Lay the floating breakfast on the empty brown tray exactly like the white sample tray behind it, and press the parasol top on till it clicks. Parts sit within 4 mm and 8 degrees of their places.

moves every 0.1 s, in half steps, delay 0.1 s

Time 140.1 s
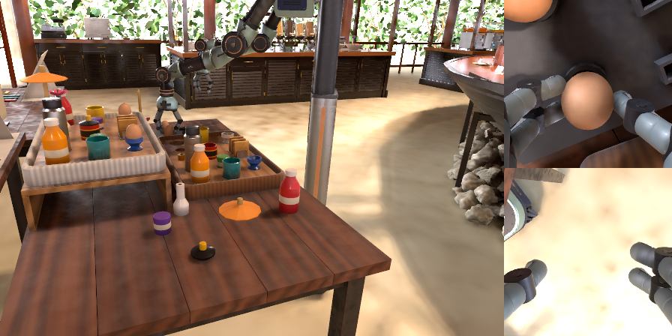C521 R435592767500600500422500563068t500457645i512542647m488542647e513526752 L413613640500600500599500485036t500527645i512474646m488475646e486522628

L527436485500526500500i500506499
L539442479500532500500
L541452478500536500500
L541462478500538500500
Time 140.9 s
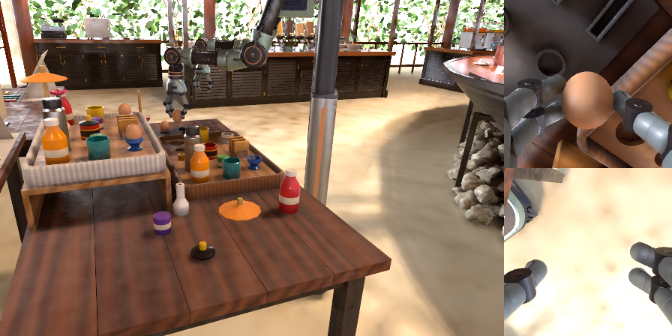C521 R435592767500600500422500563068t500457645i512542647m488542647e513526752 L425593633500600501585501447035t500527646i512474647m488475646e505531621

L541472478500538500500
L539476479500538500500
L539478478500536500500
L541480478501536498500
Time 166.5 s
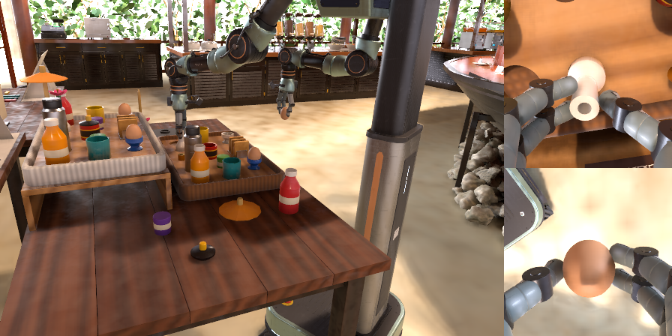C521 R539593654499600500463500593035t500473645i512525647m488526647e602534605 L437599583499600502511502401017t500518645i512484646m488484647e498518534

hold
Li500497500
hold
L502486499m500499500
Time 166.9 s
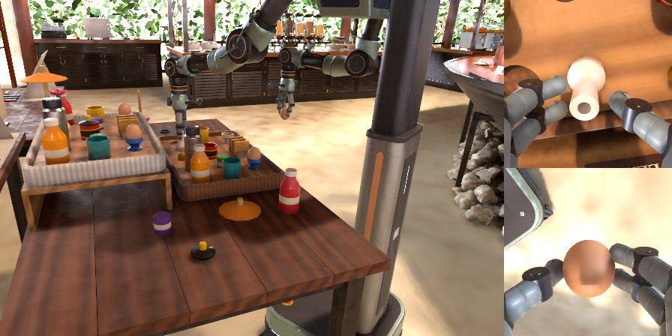C521 R539593654499600500463500593035t500473645i512525647m488526647e602534605 L437599583499600502511502401034t500526645i512475646m488475647e498518534

L502466499
L503444490500496500500
L504426478500492500500
L504424454500484500500
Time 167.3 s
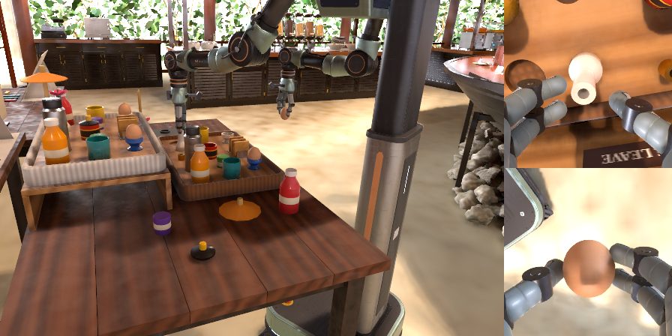C521 R539593654499600500463500593035t500473645i512525647m488526647e602534605 L437591582499600502513502401035t500526645i512475647m488475647e499519533

L506430423498474499500
L510446401499466498500
L510456389499462498500
L510466387499462498500
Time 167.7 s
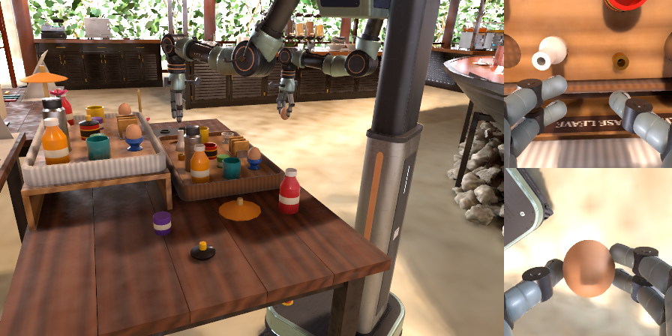C521 R539593654499600500463500593035t500473645i512525647m488526647e602534605 L438578566499600501531501405035t500526645i512475647m488475647e503525520

L510472387498462499500
L512478387498460499500
L512482387501460498500
L512486387501462498500
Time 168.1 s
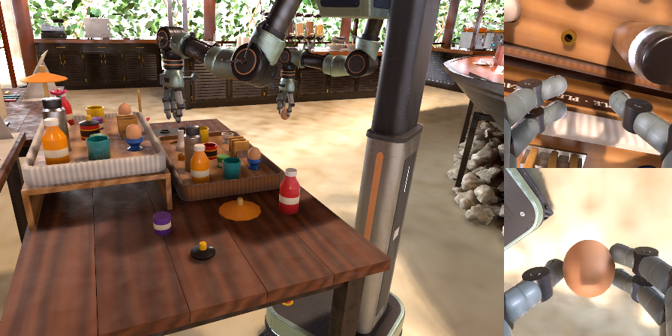C521 R539593654499600500463500593035t500473645i512525647m488526647e602534605 L440573543499600500556501417035t500526645i512475647m488475647e503527498

L510488387501462498500
L510494401499466498500
L509500422499472498500
L506502454500482500500
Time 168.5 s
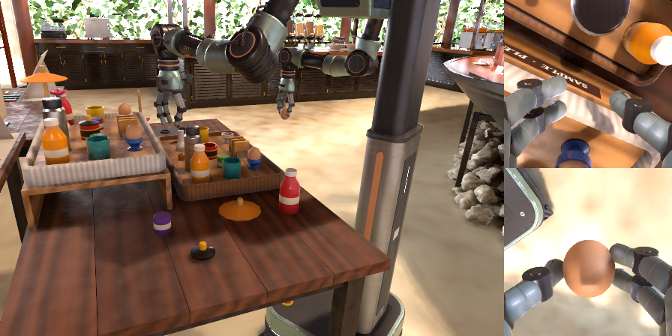C521 R539593654499600500463500593035t500473645i512525647m488526647e602534605 L442571522500600500575500434035t500526645i512475647m488475647e502519471

L503500482
hold
hold
hold
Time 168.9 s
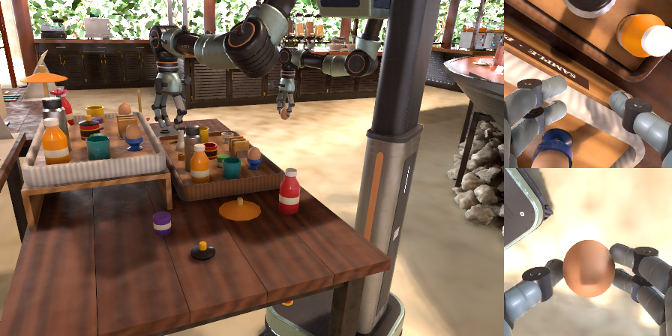C521 R539593654499600500463500593035t500473645i512525647m488526647e602534605 L442572518500600500579500438035t500526645i512475647m488475647e501514464

B500500503
B501501513
B503503528
B504505543
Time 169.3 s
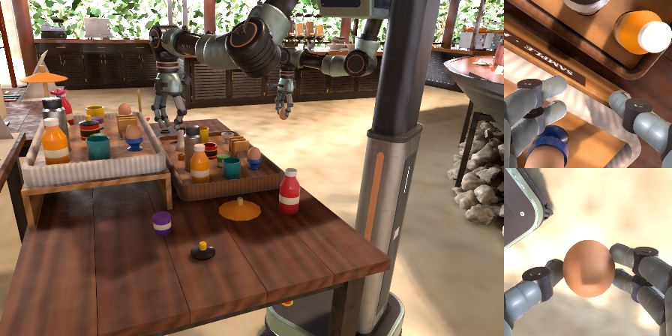C521 R536593653499600500461500592035t500473645i512525647m488526647e601534605 L443572515500600500580500440035t500526645i512475647m488475647e502515463

B505506555
B505507567
B506507574
B506507576
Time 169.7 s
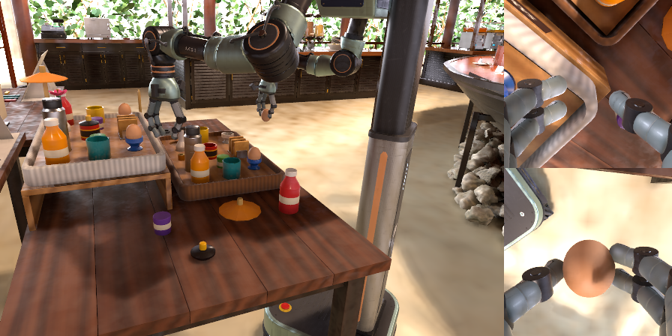C521 R514593642499600500446500584035t500473645i512525647m488526647e588534606 L445572490500600500589500454035t500526645i512475647m488475647e511515450

L506496500500500500500 B507508579
Rt500505500i500495499m500494499 B507508576
L502498501 B506507569
B505506561
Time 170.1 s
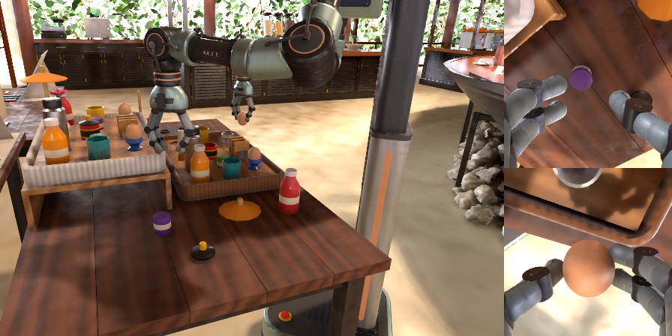C521 R490593623500600500429500571035t500473645i512525647m488525647e569534603 L455572460500600500597500474035t500526645i512475647m488475647e528514435

B504505548
B503503535
B501502520
hold
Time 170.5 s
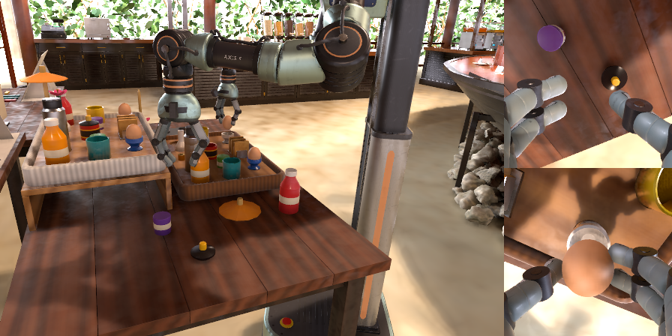C521 R478593609500600500421500561035t500473646i512524647m488525647e558534599 L464572443500600500599500486035t500526645i512475647m488475647e541514427

hold
hold
hold
hold
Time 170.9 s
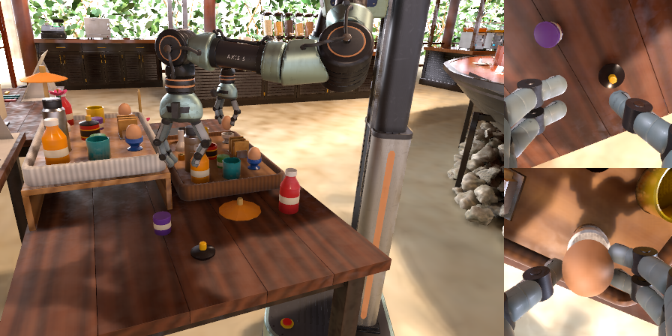C521 R478593609500600500421500561035t500473646i512524647m488525647e557534599 L465572443500600500599500487035t500526645i512475647m488475647e543514426

hold
hold
R505510505500502500500 L508514494t500497500i500503500m500503500
R508520510499504502500 L516534488t500497499m500503499
